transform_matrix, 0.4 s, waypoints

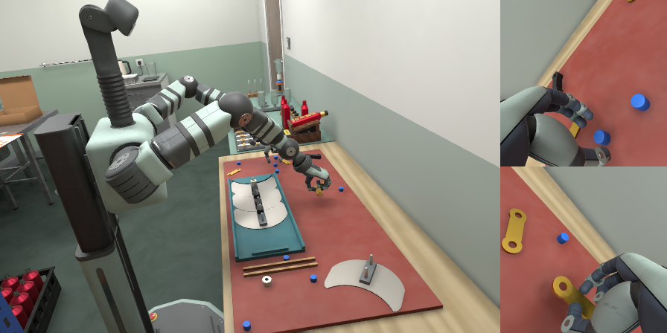R 625 -67 852, 1 0 -100, 96 -28 1, 7, tips 15 24 91, 15 51 92, 5 37 55, -8 34 49. L 585 271 843, 0 0 -100, -98 17 0, 35, tips 12 -15 105, 20 -63 105, 6 -63 105, -8 -34 56. Base. Camera 181 -954 1434, 21 88 -43, 96 -28 -10
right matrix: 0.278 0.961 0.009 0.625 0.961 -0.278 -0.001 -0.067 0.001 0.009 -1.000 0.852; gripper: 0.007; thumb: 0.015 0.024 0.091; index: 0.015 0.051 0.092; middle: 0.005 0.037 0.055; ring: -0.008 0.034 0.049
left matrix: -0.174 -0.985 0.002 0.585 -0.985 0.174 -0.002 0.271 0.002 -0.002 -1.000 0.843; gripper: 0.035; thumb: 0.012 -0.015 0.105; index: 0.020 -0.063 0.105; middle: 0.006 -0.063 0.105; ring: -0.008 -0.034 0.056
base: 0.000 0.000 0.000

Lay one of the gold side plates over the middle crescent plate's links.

right matrix: 0.230 0.973 -0.005 0.525 0.973 -0.230 -0.004 -0.039 -0.005 -0.003 -1.000 0.871; gripper: 0.000; thumb: 0.014 0.028 0.089; index: 0.015 0.047 0.089; middle: 0.005 0.038 0.054
left matrix: -0.174 -0.985 0.004 0.586 -0.985 0.174 -0.002 0.273 0.001 -0.004 -1.000 0.840; gripper: 0.036; index: 0.020 -0.064 0.105; middle: 0.005 -0.063 0.105; ring: -0.008 -0.034 0.055
